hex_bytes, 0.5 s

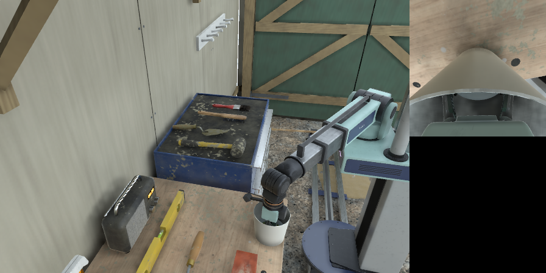R 205 879 757, 0 100 0, 48 0 88, 66. Camera 898, -2 53 85, 100 3 0

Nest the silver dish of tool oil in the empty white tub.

7FF8037B780080080069F
